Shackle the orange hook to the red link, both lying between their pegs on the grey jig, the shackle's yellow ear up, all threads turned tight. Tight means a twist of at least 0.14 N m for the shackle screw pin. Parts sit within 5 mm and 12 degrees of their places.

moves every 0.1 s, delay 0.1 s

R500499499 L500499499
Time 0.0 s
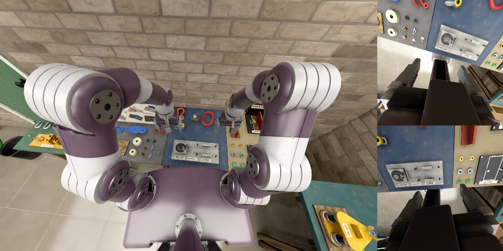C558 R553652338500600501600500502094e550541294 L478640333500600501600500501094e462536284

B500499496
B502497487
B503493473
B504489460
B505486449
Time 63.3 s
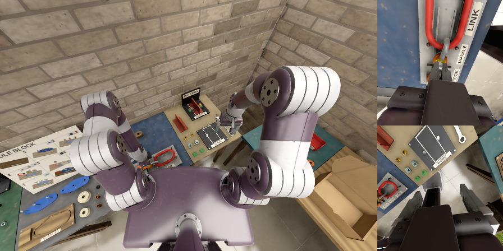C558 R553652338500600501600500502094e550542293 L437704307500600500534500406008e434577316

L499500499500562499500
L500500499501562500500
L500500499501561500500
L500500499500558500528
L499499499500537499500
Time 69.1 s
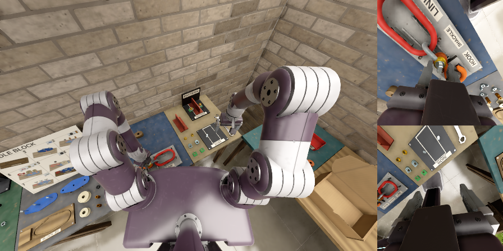C558 R553652338500600501600500502094e551542293 L437704307500600500460500408036e434577316

L500498499
L500495499
L500490499500500500506
L501480499
L502471497500500500527
L503462494
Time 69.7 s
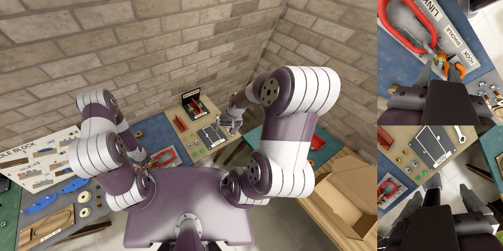C558 R553652338500600501600500502094e551542293 L437699307500600500460500408042e434573313

L505459490500500500519
L505461490
L505467492499500499506
L503477494
L501487496
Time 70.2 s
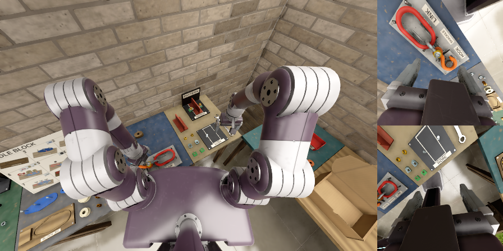C558 R553652338500600501600500502094e550542293 L439680304500600501460500408094e440553300

L500494498
L501497499500500500500
L501499499
hold
hold
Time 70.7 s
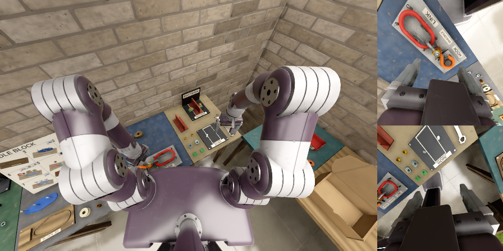C558 R553652338500600501600500502094e551542293 L439676303500600500460500408094e442549296

hold
hold
hold
hold
hold
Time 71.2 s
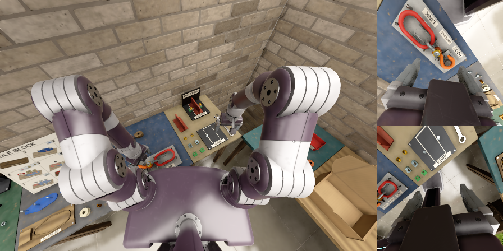C558 R553652338500600501600500502094e550542293 L439676303500600500460500408094e441549296

hold
hold
hold
hold
hold
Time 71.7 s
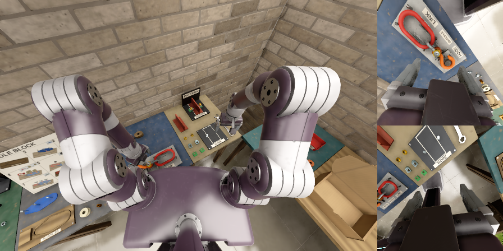C558 R553652338500600501600500502094e550542293 L439676303500600500460500408094e441549296

done
